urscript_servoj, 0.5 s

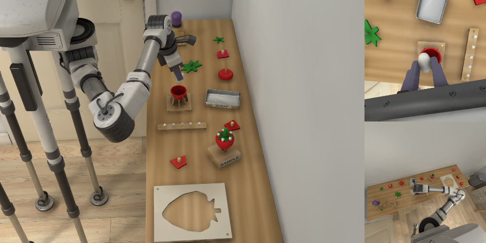R joints 69 92 -66 144 -82 93 -124, 563 30 136, 25 10 -96, 34 -94 -1, 23. Torso joints 606. Base. Camera 603 -1155 1133, -2 69 -72, 100 2 -1
servoj([1.2077, 1.6046, -1.1563, 2.5069, -1.4306, 1.6254, -2.1688])
rq_move(202)
set_torso([0.606])
set_base([0.000, 0.000, 0.0000])

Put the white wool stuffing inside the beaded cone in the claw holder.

servoj([1.2246, 1.5838, -1.2100, 2.5090, -1.4571, 1.6247, -2.1913])
rq_move(212)
